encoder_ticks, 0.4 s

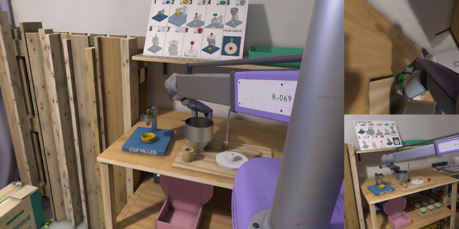R joints -32 78 322 -38 -95 83, 735 294 855, -28 -19 -94, 56 -83 0, 6, tips 15 38 122, 15 83 123, 6 36 85, -8 31 76, -18 32 69. Torso joints 711. Camera -269 268 1300, 92 15 -36, 17 -99 3
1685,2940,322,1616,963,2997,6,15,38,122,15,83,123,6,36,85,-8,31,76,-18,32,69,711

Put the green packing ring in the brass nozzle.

1682,2946,323,1613,962,2987,0,14,42,121,15,79,124,6,34,80,-8,29,71,-17,31,64,711
